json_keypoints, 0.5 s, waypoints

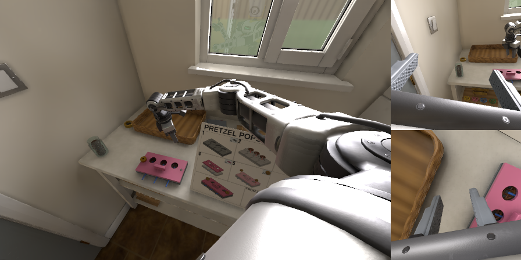R 541 -235 115, -6 -22 -97, -96 27 -1, 42. L 339 423 423, 77 -63 -7, -61 -71 -35, 110. Base. Head -36 42. Camera 108 -49 574, 60 -44 -67, -59 -81 0
{"right": {"points": [547.8, -208.8, 231.6, 570.8, -243.4, 114.8, 511.3, -226.6, 114.5]}, "left": {"points": [246.5, 499.1, 431.5, 299.4, 377.2, 400.3, 378.9, 469.3, 446.1]}, "base": [0.0, 0.0, 0.000], "head": [-0.630, 0.733]}

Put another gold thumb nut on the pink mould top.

{"right": {"points": [473.9, -361.1, 244.8, 494.7, -422.5, 139.2, 433.9, -411.2, 138.7]}, "left": {"points": [246.5, 498.9, 431.7, 299.4, 377.1, 400.4, 378.9, 469.2, 446.2]}}
